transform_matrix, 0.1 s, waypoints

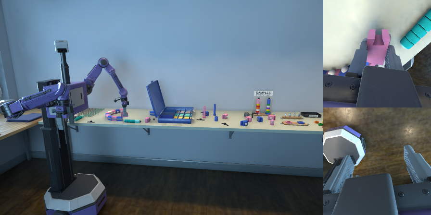R 349 -482 250, 0 0 -100, 0 -100 0, 94. L 360 439 82, 0 0 -100, 41 -91 0, 34. Base. Camera 1153 -1598 641, -19 95 -23, 98 19 -3
right matrix: 1.000 0.000 0.000 0.349 0.000 -1.000 0.000 -0.482 0.000 0.000 -1.000 0.250; gripper: 0.094
left matrix: 0.913 0.407 0.002 0.360 0.407 -0.913 0.004 0.439 0.004 -0.003 -1.000 0.082; gripper: 0.034
base: 0.000 0.000 0.000

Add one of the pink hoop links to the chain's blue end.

right matrix: 1.000 0.000 0.000 0.350 0.000 -1.000 0.000 -0.482 0.000 0.000 -1.000 0.250
left matrix: 0.914 0.407 -0.001 0.360 0.407 -0.914 -0.001 0.438 -0.001 0.000 -1.000 0.044; gripper: 0.000
